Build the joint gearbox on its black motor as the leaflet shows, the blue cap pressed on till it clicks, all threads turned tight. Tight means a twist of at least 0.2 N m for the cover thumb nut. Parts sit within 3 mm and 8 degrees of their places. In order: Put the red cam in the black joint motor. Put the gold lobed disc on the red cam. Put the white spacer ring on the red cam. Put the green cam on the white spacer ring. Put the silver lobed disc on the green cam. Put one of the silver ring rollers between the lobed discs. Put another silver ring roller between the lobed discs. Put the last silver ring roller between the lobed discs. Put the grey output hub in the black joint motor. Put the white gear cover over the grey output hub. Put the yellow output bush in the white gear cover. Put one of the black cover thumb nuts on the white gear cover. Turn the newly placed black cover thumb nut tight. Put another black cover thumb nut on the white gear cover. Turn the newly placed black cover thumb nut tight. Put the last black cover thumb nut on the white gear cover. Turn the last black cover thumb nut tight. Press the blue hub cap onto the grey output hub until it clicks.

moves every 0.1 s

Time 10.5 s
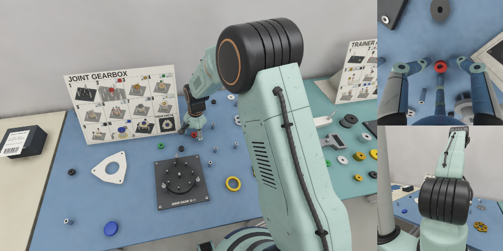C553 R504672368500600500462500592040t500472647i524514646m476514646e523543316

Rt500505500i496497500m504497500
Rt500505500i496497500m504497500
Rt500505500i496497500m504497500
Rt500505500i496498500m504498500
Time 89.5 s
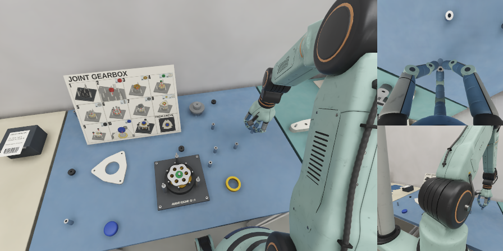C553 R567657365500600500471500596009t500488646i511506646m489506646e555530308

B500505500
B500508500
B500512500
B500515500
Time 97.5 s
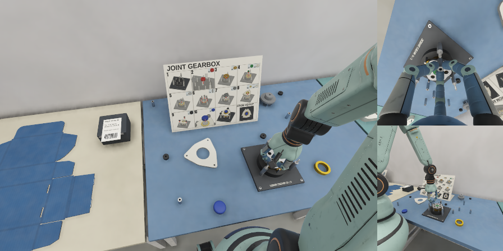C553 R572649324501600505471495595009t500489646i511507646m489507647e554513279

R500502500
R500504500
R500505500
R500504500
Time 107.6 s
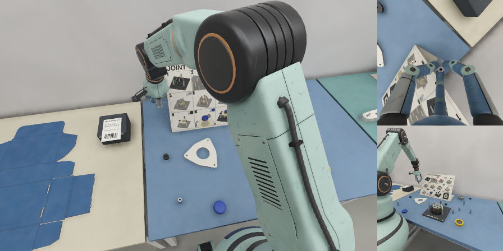C553 R468633380489597522469476592009t500489647i511507646m489506646e516532302

R550505476497496498500
R550505478498496498500
R550506478498497499500
R550506478498497499500m511495494
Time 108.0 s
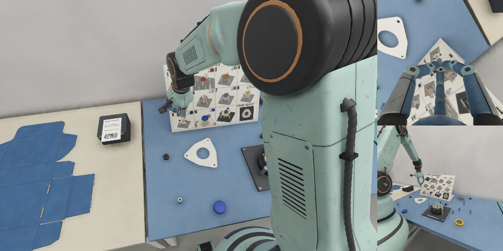C553 R490635370490598519463479591009t500489647i511507646m489506646e527523295

R550505478498496498500
R549505478498496498500
R550505477498496499500
R550505477498496499500
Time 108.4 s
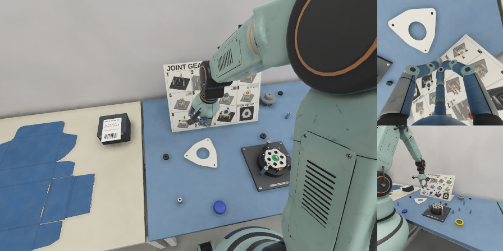C553 R512638360490598516458481588009t500489647i511507646m489507646e536517289

R550505477498497498500
R549505478498497498500
R550506478498496498500
R550506478498496499500
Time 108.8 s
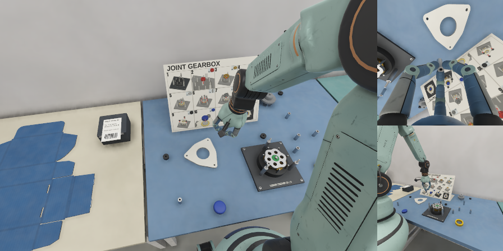C553 R533640350490599514452483586009t500489647i511507646m489507646e543514283

R551505478498496499500m510494495
R550505478498497498500
R550506477498497498500
R551506478499496499500
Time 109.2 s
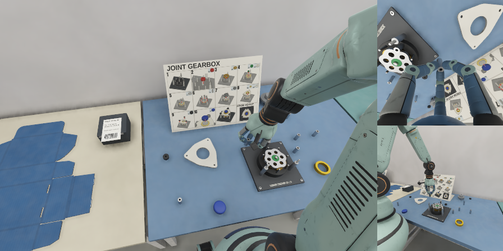C553 R555643339491599511448486584009t500489647i511507646m489507646e550513280

R551505478499496499500
R550505478498496498500
R550506478498496498500
R550506478498497498500
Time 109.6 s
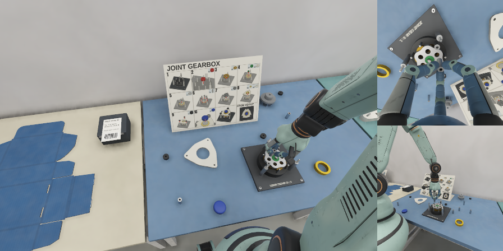C553 R577645329491599509442487581009t500489647i511507646m489507646e558513279

R541507482498497499500
R530508487
R517507494499499499500
R506505498
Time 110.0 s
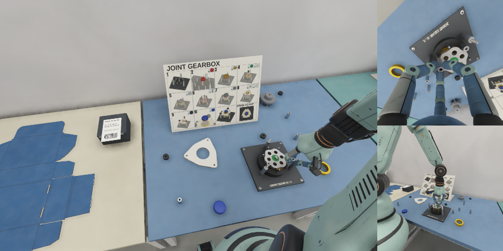C553 R591648323491599507440489579009t500489647i511507646m489507646e564515281

hold
hold
R500500500500500499500
R500500500500500498500
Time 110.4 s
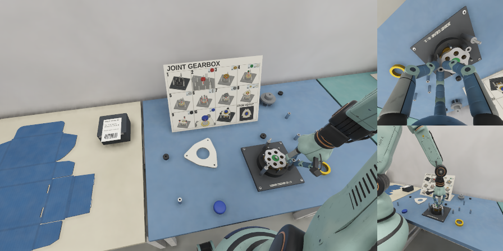C553 R591649323492599507440489579009t500489647i511507646m489507646e564515281

R500501499501500497500
R500503499
R500504500
R500505500
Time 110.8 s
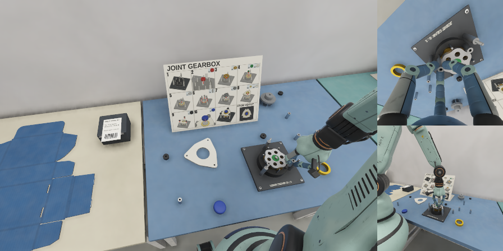C553 R591650323494600508439490579009t500489647i511507646m489507646e564515282

R500504499
R500505499
R500505500
R500506500
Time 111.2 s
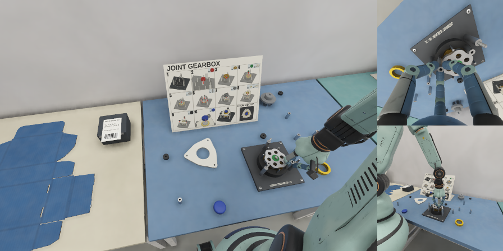C553 R591652323494600508439490579009t500489647i511507646m489507646e565516283

R500505500
R500505501
R499506501
R499506500
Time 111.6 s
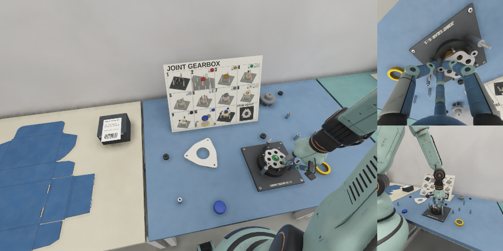C553 R591654323494600508439490579009t500489647i511507646m489507646e566517285

R500505500
R500503500
R500502500
hold
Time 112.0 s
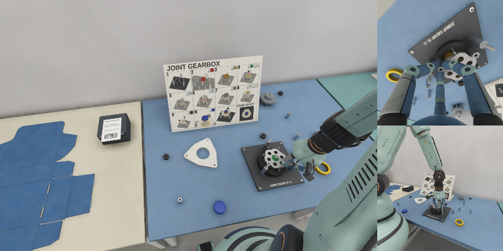C553 R591656323494600508439490579009t500489647i511507646m489507646e567518286

Rt500508496i490495495
Rt500504498i496498498m504497498
Rt500499500i501500500m499500500
Rt500497500i502501500m498501500
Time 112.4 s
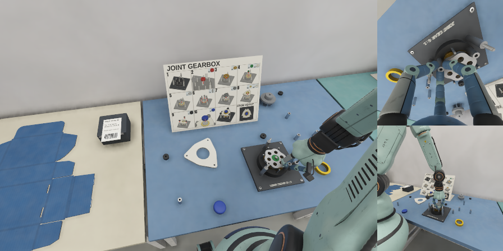C553 R591656323494600508439490579010t500488647i512507647m488507647e567518286

Rt500496500i504502500m496502500
Rt500496500m497502500
Rt500496500i502501500
hold
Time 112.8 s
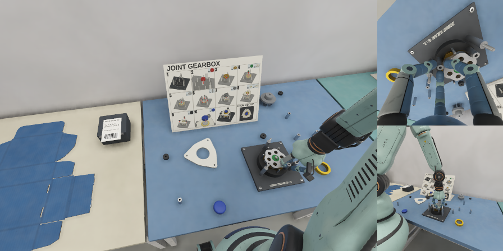C553 R591656323494600508439490579019t500483647i515509647m485509647e567518286

hold
hold
R500487500
R501474501t500496500i504502500m496502500
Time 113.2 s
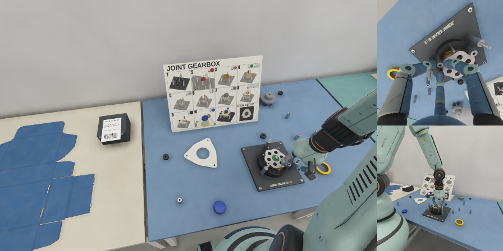C553 R591652323494600508439490579020t500482647i515509647m484509647e566517285

R509468508
R518471517
R529486526498500499500
R536503532
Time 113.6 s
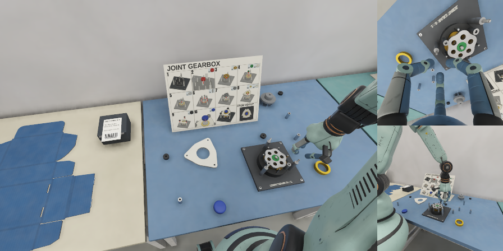C553 R600643331495600506439492579028t500478647i519511647m481511647e565515282

R538513535498500499500
R539515535498500498500
R539515535
R538514534499500498500
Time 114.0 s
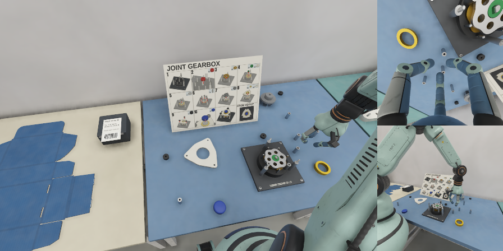C553 R617649346496600503439495579028t500478647i519511647m481511647e577526295

R538514534499500498500
R538515534499500498500
R538515534499500498500
R536514533499500498500
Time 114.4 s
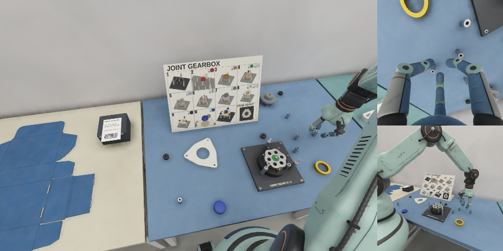C553 R634655361499600500439499579028t500478647i519511647m481511647e588540306

R527513525
R518512516
R509507508
R502503502500500499500
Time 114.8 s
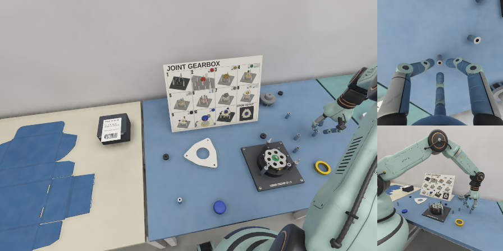C553 R641659367499600500439500579028t500478647i519511647m481511647e593551311

hold
hold
R500507500
R501514501
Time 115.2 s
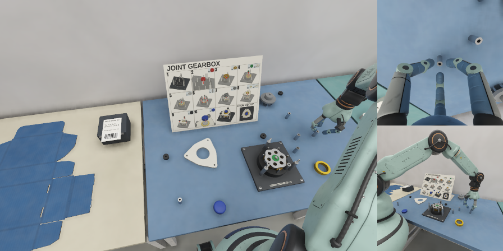C553 R641661367500600500439500579028t500478647i519511647m481511647e593551312

R501516501
R500513501
R500507500
hold
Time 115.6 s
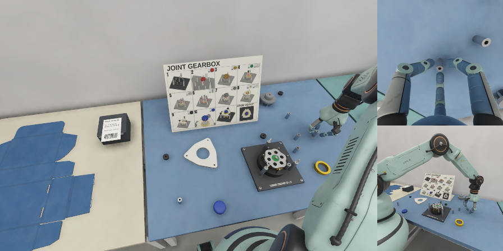C553 R641666367500600500439500579028t500478647i519511647m481511647e595554313

hold
Rt500505500i496498500m505497500
hold
Rt500505500i496497500m505497500
Rt500505500i496497500m505497500
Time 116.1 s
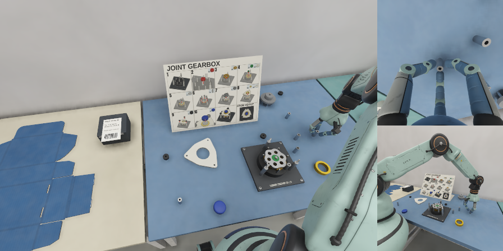C553 R641666367500600500439500579019t500483647i516509647m485509647e595554313

Rt500505500i496497500m505497500
Rt500505500i495498500m505497500
Rt500505500i495498500m506497500
Rt500502499i498499499m503498498
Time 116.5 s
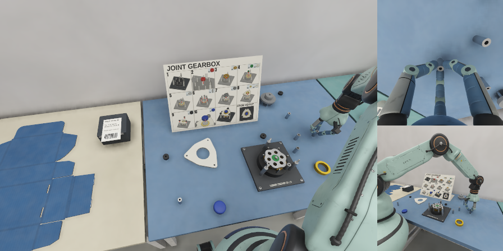C553 R641666367500600500439500579011t500487647i512507647m488507648e595554313

Rt500505497i494496496m508496495
Rt500508495i490494493m511493492
R500501500t500509495i488493493m512493493
Rt500507496i490495495m509494495
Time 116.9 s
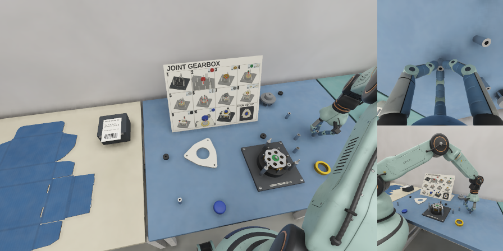C553 R641666367500600500439500579009t500488646i512506646m490506647e595554313

Rt500506497i492497496m507495496
hold
hold
R500488500
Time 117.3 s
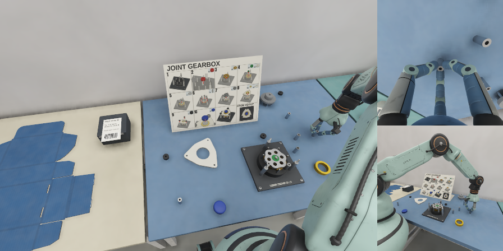C553 R641666367500600500439500579009t500488646i512506646m490506647e595555313

R497476499
R485472493
R471475486
R460481481
